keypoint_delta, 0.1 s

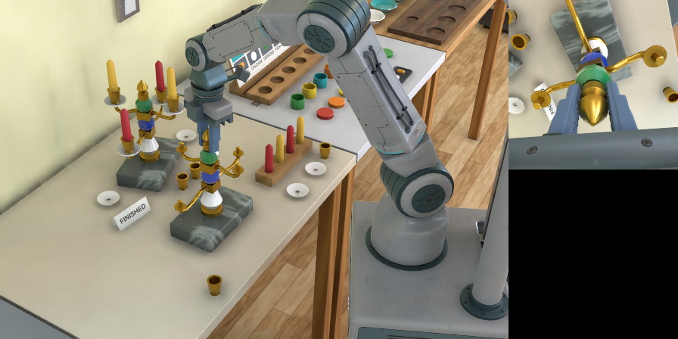R -103 926 1328, -2 100 0, 65 1 -76, 26. Base. Camera 1153, 0 60 80, 100 1 0

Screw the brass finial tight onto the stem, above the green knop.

R500501498522501500478499497 B500500500
